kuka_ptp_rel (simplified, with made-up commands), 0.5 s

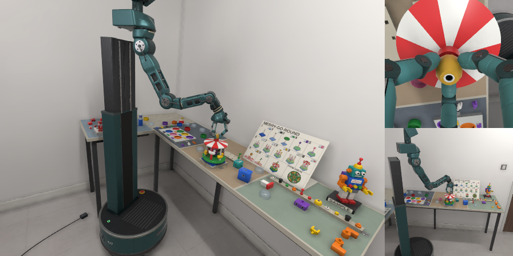R joints -9 23 87 6 -70 171, 564 89 988, 0 0 -100, -95 -31 0, 24, tips 0 -20 152, 18 10 152, -18 10 152. Torso joints 830. Base. Camera 834 -993 1391, -36 88 -32, 91 40 9

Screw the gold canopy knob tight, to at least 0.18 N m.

PTP_REL {A1 3.06, A2 1.40, A3 -2.44, A4 14.46, A5 -3.92, A6 -22.31}
GRIP(31.0)
SET_thumb({thumb_x 0.0, thumb_y -12.0, thumb_z 4.3})
SET_index({index_x 13.6, index_y 7.9, index_z 5.5})
SET_middle({middle_x -14.5, middle_y 9.9, middle_z 6.6})
